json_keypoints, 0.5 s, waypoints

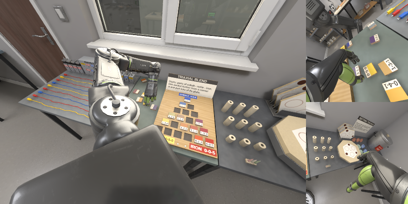R 447 -145 478, 0 0 -100, 100 0 0, 96, tips 15 -12 123, 21 106 124, 4 106 125, -13 107 122, -28 104 102. L 258 516 52, 0 -3 -100, 66 75 -2, 47, tips 15 -15 124, 24 -78 125, 6 -78 125, -10 -41 66, -21 -39 60. Base. Head 63 49. Camera 57 72 596, 30 58 -75, 89 -46 0
{"right": {"points": [447.5, -144.4, 598.3, 389.2, -144.5, 478.4, 505.2, -144.5, 478.1], "thumb": [15.0, -12.1, 123.1], "index": [21.1, 105.6, 124.2], "middle": [4.0, 106.3, 125.3], "ring": [-12.5, 106.7, 121.6], "little": [-28.1, 104.4, 102.2]}, "left": {"points": [257.4, 519.7, 171.9, 279.9, 541.6, 51.3, 235.2, 491.1, 52.6], "thumb": [15.3, -15.1, 124.1], "index": [23.7, -77.5, 125.3], "middle": [6.4, -77.6, 125.4], "ring": [-10.1, -40.5, 65.7], "little": [-21.1, -38.7, 59.8]}, "base": [0.0, 0.0, 0.000], "head": [1.091, 0.850]}

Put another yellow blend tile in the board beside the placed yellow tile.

{"right": {"points": [448.1, -144.8, 598.0, 389.7, -144.9, 478.2, 505.7, -144.9, 477.9], "thumb": [14.9, -12.0, 123.1]}, "left": {"points": [247.8, 544.5, 156.8, 269.5, 566.9, 36.1, 224.6, 516.1, 37.6], "thumb": [14.6, -15.0, 124.2], "index": [23.6, -77.7, 125.3], "middle": [6.4, -77.7, 125.4], "ring": [-10.1, -40.6, 65.5], "little": [-20.8, -38.7, 59.8]}, "head": [1.088, 0.850]}
